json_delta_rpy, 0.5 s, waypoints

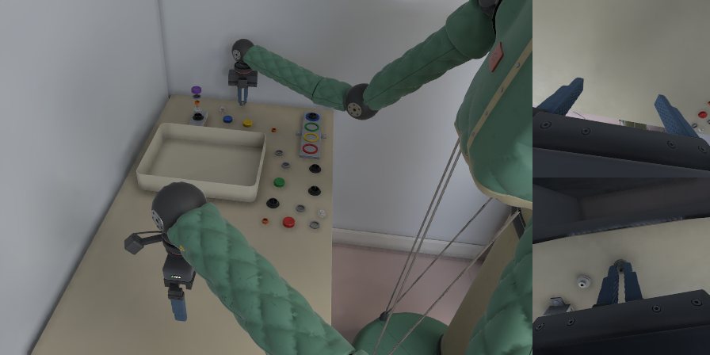R 779 -697 841, 1 0 -100, -100 -9 -1, 10. L 716 368 1075, 0 0 -100, 0 -100 0, 110. Base. Camera 543 867 1803, 6 -75 -65, -99 -12 4

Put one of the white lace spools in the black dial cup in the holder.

{"right": {"position": {"x": -61.2, "y": 6.8, "z": 38.4}, "rotation": {"roll": 0.1, "pitch": 0.1, "yaw": 18.9}, "grip": 0.00}, "left": {"position": {"x": -0.5, "y": 0.2, "z": 0.2}}, "base": {"forward": -0.1, "left": 0.4, "turn_left": 0.0}}
